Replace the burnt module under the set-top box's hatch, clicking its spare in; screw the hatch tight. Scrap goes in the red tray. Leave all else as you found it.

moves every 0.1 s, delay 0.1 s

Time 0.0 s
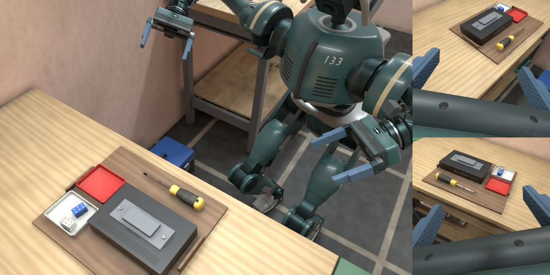C546 R471630456479536409406466509110e511629573 L561636363410542484492519598110e655673359

hold
R500498500 L500498500
R500493500e500493500 L500493500e500493500
R500486500e500485500 L500486500e500486501
R500480500e500478500 L500480500e500480501
R500475500e499477500 L500476500e500476499
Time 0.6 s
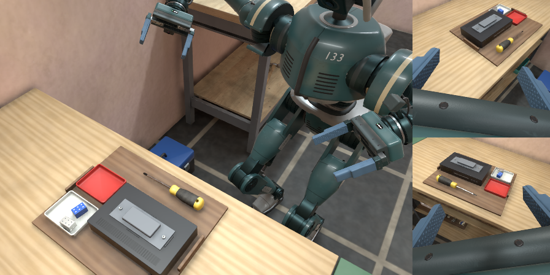C546 R471625456479536409406466509110e510624573 L561631363410542484492519598110e655667359

R500472500e499478499 L500472500e500472497
R500473500e499478499 L500473500e500473497
R500477500e500478500 L500477500e500477499
R500480500e500479500 L500479500e500479500
R500479500e500479500 L500479500e500480500
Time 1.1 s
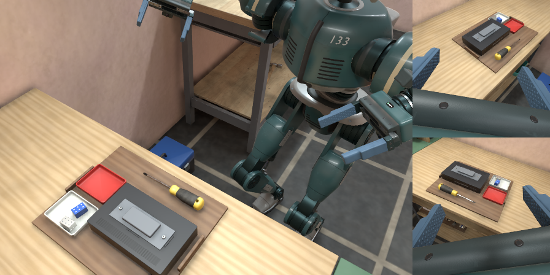C546 R471611456479536409406466509110e510612573 L561618363410542484492519598110e655654358

R500479500e500479500 L500479500e500480500
R500480500e500479500 L500480500e500481501
R500479500e500478500 L500479500e500479501
R500478500e500477500 L500478500e500477500
R500479500e500478500 L500478500e500478500
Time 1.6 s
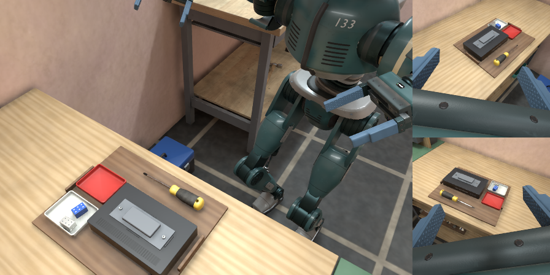C546 R471600456479536409406466509110e510601573 L561606363410542484492519598110e655643358

R500482500e501478501 L500482500e500482502
R501487500e502480501 L500488500e501488504
L500494500e501495503
hold
R499500500
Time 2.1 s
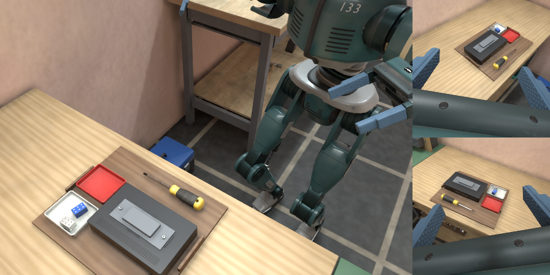C546 R471595456479536409406466509110e511593573 L561601363410542484492519598110e655637360

hold
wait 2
B503497502
B509492506
B516486510
B522480515
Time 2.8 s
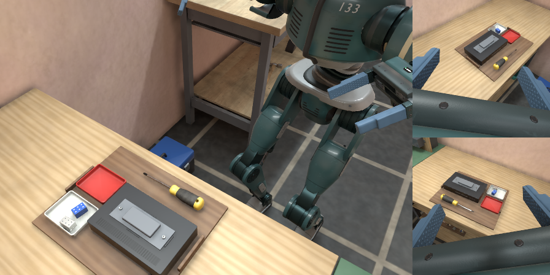C546 R468594455479535409406466508110e505593572 L560601362410541483491519598110e652637360

B528475519
B533471522
B536468524
B539466525
B540465526
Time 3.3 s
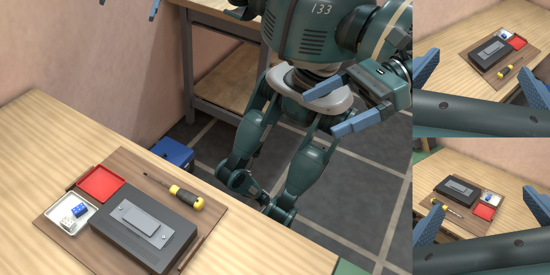C546 R448595444487536408406466501110e474593563 L546601359412542477484519597110e638637364

B540465527
B539466526
B537468524
B533471522
B528475519
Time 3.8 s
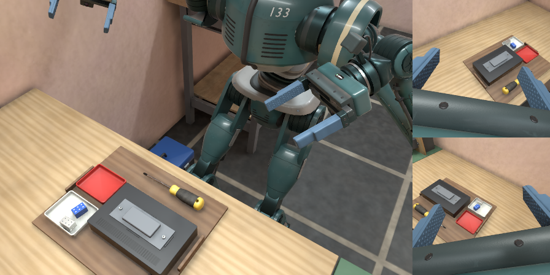C546 R424595428495536407406466492110e439593549 L530601353415542469475519595110e621637366

B522480515
B516486511
B509492506
hold
hold
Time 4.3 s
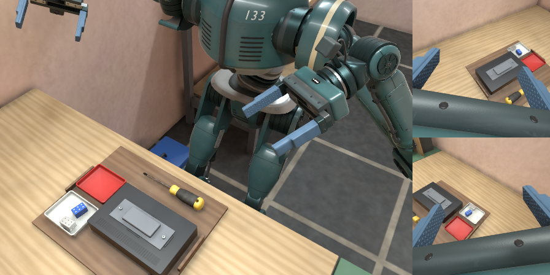C546 R414595421499536407407466488110e427593544 L523601349416542465471519594110e615637367

hold
hold
hold
hold
R508509495503498500460 L498502502504500499460
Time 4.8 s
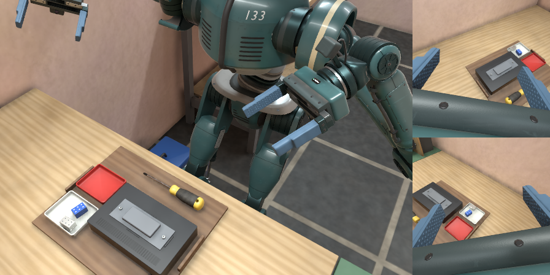C546 R414595421499536407407466488110e427593544 L523601350416542465471519594110e615637367

R517519489506495501460 L496505503508499498460
R526529483509492501460 L494507504513498497460
R532536480511491502460 L492509507516498497460
R535540478513490502466 L491510508517499496465
R537541478513489502500 L490510508518499496500
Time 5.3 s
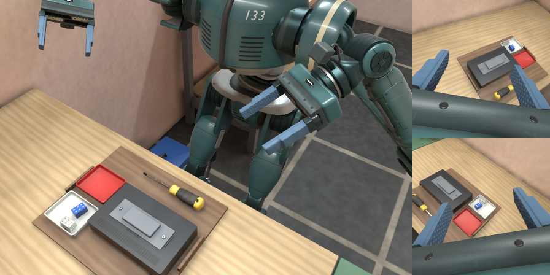C546 R426608414508549413410467472077e416596533 L520604352419551472469502595078e614632363

R537541478513489501500 L490510507518498496500
R536540478513490502500 L491509508518498496500
R536540478513490502500 L491509509518499496500
R536540478513490502500e483528439 L491509508518499496500
R536540479514490502500 L491509508518498496500
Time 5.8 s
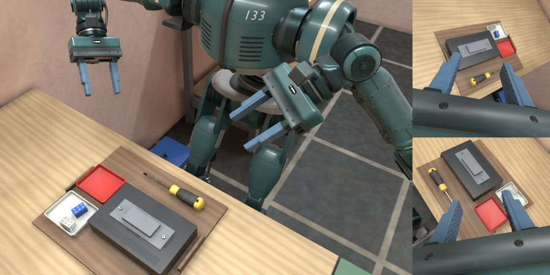C546 R445629402522568430419473449056e403612504 L515609356424564490465473590056e607629358

R536540480513489502500 L491509509518498496500
R536540480513489502500 L490509509518498496500
R535540480513490502500 L490509509518499496500
R535539479513490502500 L491508508518499496500
R535539480513490502500 L491508508518498497500
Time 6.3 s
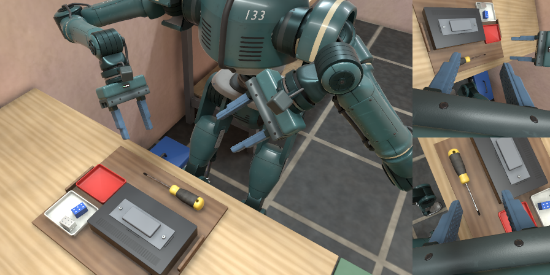C546 R464651391530584454431485429056e405624472 L510614361429570510460448575056e600630355

R534537481512490502500 L491508508518498497500
R531534482512490501500 L491508509518498496500
R524527486509493501500 L491508509518498496500
R516518491506495501500 L490507509518499496500
R508508496 L491506508517499496500
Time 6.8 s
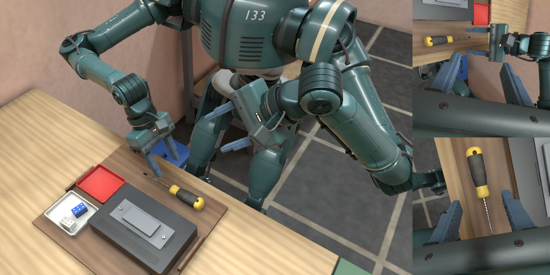C546 R479668382532592477444499417056e415630451 L505618365433567530453429553056e595634355

L492506507516498496500e489510502
R500500500 L494505506513498497500e492509502
L495503504508499499500
L498501502504500500500
hold
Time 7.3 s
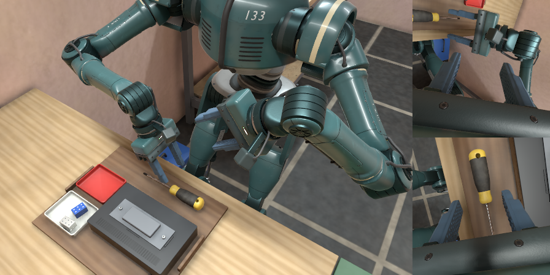C546 R480669381532592478445500416056e415631450 L502620368435562543448422535056e591637355

L500500500
hold
R500502500500500500494
R500510500
R500520499
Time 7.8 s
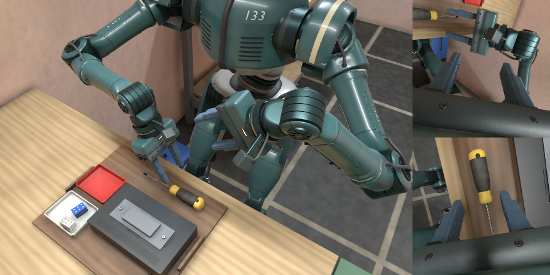C546 R480671381533592478445500417050e415632451 L502620368435562544449421535056e591637355

R500529499
R500533499
R501530499
R502523499
R502518498
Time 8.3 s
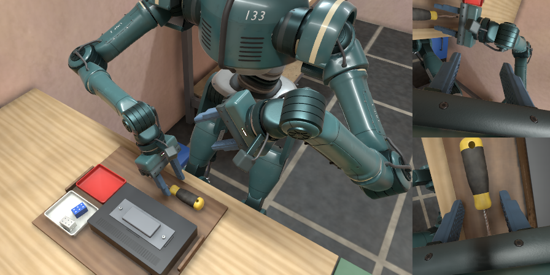C546 R481686380533592478445500416050e418638452 L502620368435562544449422535056e591637355

R502515498
hold
R501503500
hold
R500500500500500500460
R500500500500500500460
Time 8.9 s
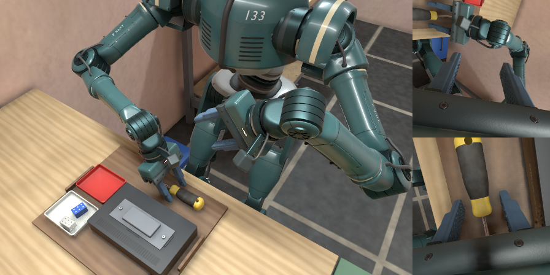C546 R481690380533592478445500417050e419640452 L502620368435562544449421535056e591637355

R500500500500500500460
R500500500500500500463
hold
hold
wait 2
R500489500
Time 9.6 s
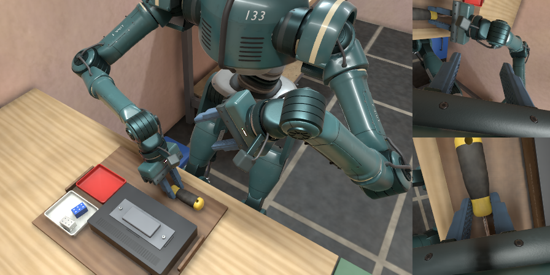C546 R481690380533592478445500417026e419640452 L502620368435562544449421535056e591637355

R500477500500500499500
R500463499498500497500
R501455499496500495500
R502453499494500491500
R504456499492500487500
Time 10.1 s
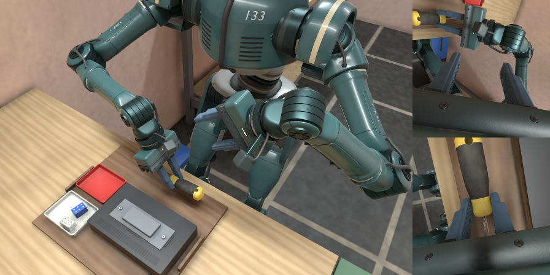C546 R482673380537589475445499417026e415634453 L502620368435562544449421535056e591637355

R505460498490501485500e490495517
R505461498490501485500
R504461499490500485500
R504462499490500485500
R503463499490501486500
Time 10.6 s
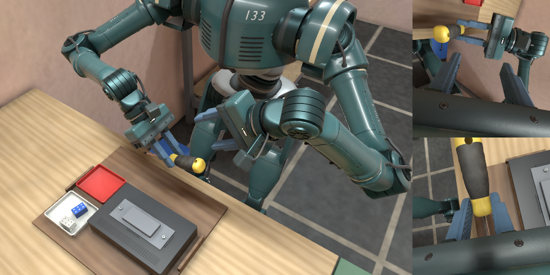C546 R484652379559571461445500417026e411633462 L502620368435562544449421535056e591637355

R503466499491500487500
R503474499493500490500
R502482500495500493500
R501491500498500496500
hold
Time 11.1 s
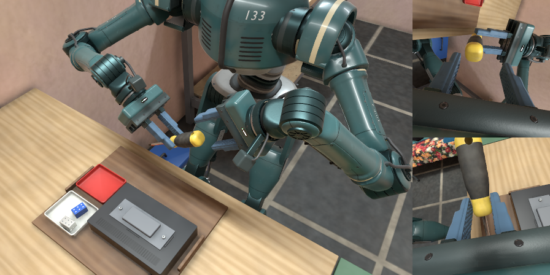C546 R485638379570553453444499417026e410634466 L502620368435562544449421535056e591637355

hold
hold
hold
L496507504
L490515508
L483522513
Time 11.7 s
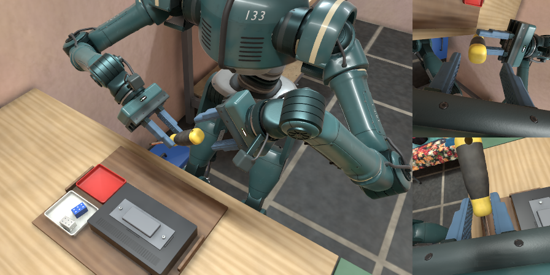C546 R486638379571553453444500417026e410634466 L501622369435562544449422535056e591639356

L478524515
L479523515
L482519513
L486514510
L489510507
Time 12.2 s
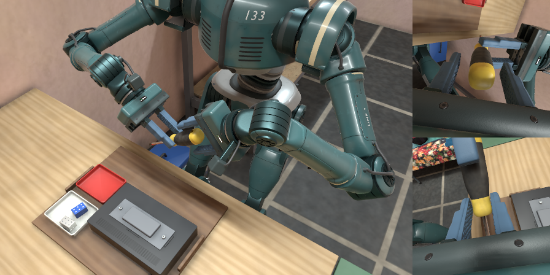C546 R486638379571553453444500417026e410634466 L491633376435562544449421535056e585645359

L494505503
L498502501
hold
L500500500500500499460
L500500500500500499460
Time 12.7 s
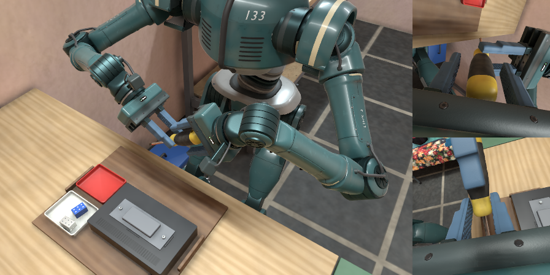C546 R486638379571553453444500417026e410634466 L488635378435562544448422535055e584645359

L500499500500500500460
L500500500500500500460
L500500500500500500463
hold
hold
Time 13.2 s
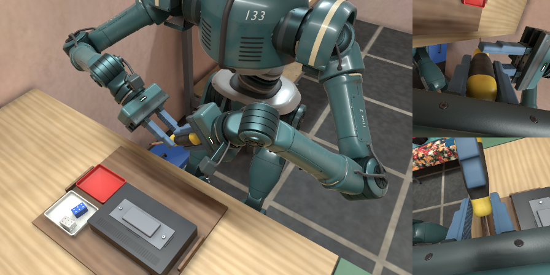C546 R486638379571553453444500417026e410634466 L488635378435562544448422535029e584645359

hold
hold
hold
R500500500500500500530
hold
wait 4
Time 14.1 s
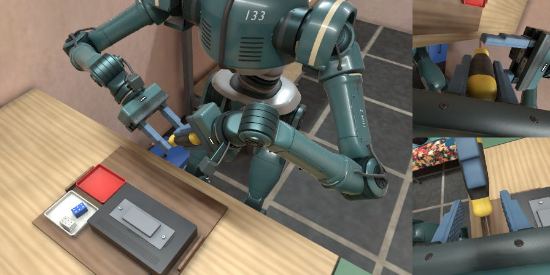C546 R486638379571553453444500417056e410634466 L488635378435562544448422535029e584645359

R496497503
R489492508
R479486513
R470483517499500500500
R463489514499500499510 L497500499498500499500
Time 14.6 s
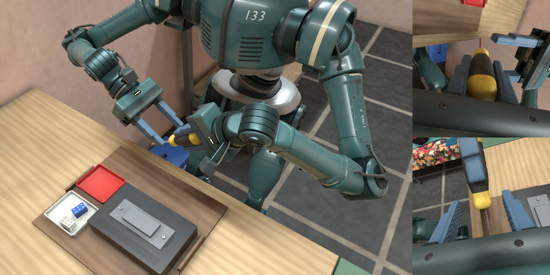C546 R479634383570553453444500417056e407631473 L488635378435562544448422535029e584645359

R459503505499500498500 L491501497496501496500
R458517496498500497500 L484503495494502492500
R460526490497499496500 L478504492491502489500
R462530487498499496500 L474504491489502487500
R463530486498500496500 L473504491489502486500
